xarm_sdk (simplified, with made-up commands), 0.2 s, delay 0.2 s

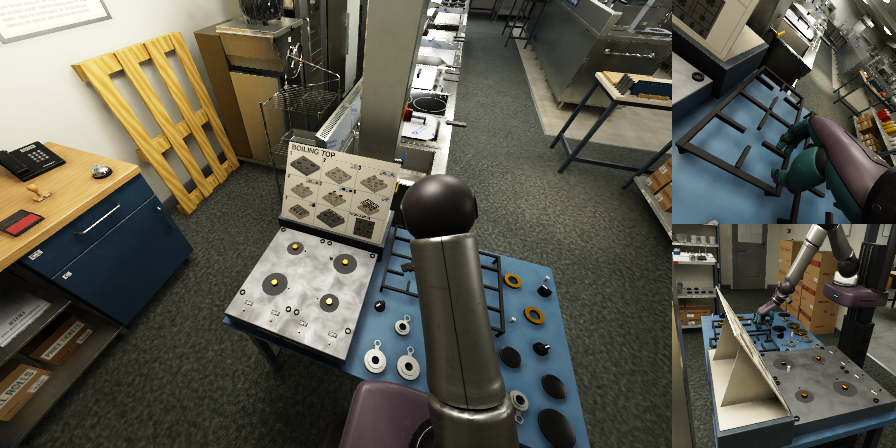R 532 50 103, 1 0 -100, 100 1 1, 25, tips 15 27 124, 24 67 125, 6 67 125, -10 40 66, -21 39 59. Base. Camera 16 182 886, 62 23 -75, 35 -94 0
arm.set_servo_cartesian([532.0, 50.4, 103.2, 179.7, 0.0, 90.7])
arm.set_gripper_position(223)
arm.move_thumb(15.0, 26.5, 124.4)
arm.move_index(23.6, 66.8, 125.3)
arm.move_middle(6.0, 66.6, 125.3)
arm.move_ring(-9.8, 40.0, 65.7)
arm.move_little(-21.0, 39.5, 59.5)
base.move(0.0, 0.0, 0.0)

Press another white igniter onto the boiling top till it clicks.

arm.set_servo_cartesian([535.6, -64.9, 103.2, 179.8, 0.0, 90.7])
arm.set_gripper_position(222)
arm.move_thumb(14.9, 26.9, 124.4)
arm.move_index(23.7, 67.4, 125.3)
arm.move_middle(6.0, 66.4, 125.2)
arm.move_ring(-10.0, 40.7, 65.0)
arm.move_little(-21.3, 39.5, 58.8)
base.move(0.2, -0.2, 0.0)
